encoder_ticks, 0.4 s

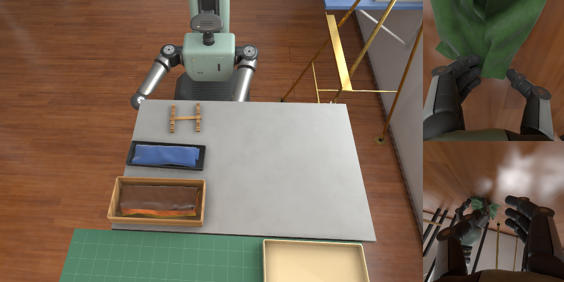R joints 81 30 -123 87 -11 3 -40, 588 -19 93, 24 62 -75, -95 0 -31, 40, tips 0 -30 145, 23 28 146, 0 28 147, -23 28 147. L joints 73 -9 -142 18 -48 33 -40, 683 117 25, 6 2 -100, 100 -1 6, 44, tips 0 32 145, 23 -30 147, 0 -30 147, -23 -30 147. Torso joints 55. Base. Camera 1513 134 1870, -54 -6 -84, -5 100 -4
2968,2392,645,3036,1924,2085,1588,40,0,-30,145,23,28,146,0,28,147,-23,28,147,2876,1946,427,2255,1497,2428,1594,44,0,32,145,23,-30,147,0,-30,147,-23,-30,147,55,0,0,2048

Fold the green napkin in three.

2968,2392,645,3037,1924,2085,1588,41,0,-30,145,23,28,146,0,28,147,-23,28,147,2875,1948,432,2256,1496,2424,1590,30,0,24,145,23,-22,147,0,-22,147,-23,-22,146,55,0,0,2048
